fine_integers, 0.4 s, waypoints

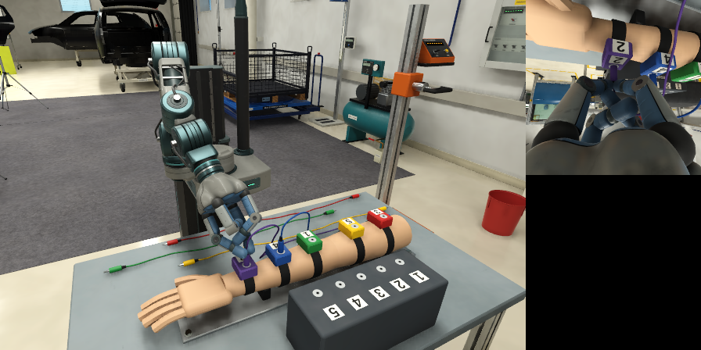R 668 -136 154, 71 18 -68, 29 81 51, 0, tips 0 -12 158, 12 0 157, 0 -12 130, 24 0 98. Base. Camera 1150 -339 552, -82 40 -42, 44 90 1
66798,-13592,15375,6234,22957,5067,0,0,-1234,15843,1222,0,15727,0,-1247,13030,2354,0,9821,0,0,0

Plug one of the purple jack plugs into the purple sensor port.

66879,-13433,13818,6346,23284,5009,0,0,1087,14529,77,0,15190,0,-1787,12655,2348,0,9937,10,0,4
